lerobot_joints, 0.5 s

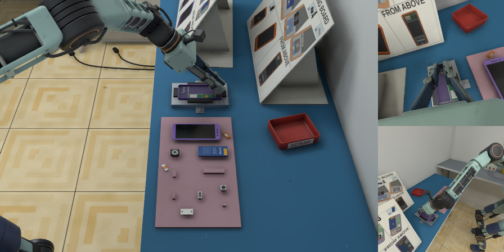R joints -17 72 41 69 -100 56 -74, 695 352 849, 66 -13 -74, -19 -98 0, 14. Torso joints 377. Camera 430 -632 1692, 13 70 -70, 98 -18 0
{"j1.pos": -17.3, "j2.pos": 72.4, "j3.pos": 40.6, "j4.pos": 68.9, "j5.pos": -100.5, "j6.pos": 56.2, "j7.pos": -74.0, "grip.pos": 10, "t1.pos": 376.9}

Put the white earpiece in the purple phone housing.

{"j1.pos": -8.3, "j2.pos": 62.7, "j3.pos": 41.1, "j4.pos": 87.0, "j5.pos": -103.9, "j6.pos": 54.5, "j7.pos": -66.9, "grip.pos": 20, "t1.pos": 375.3}
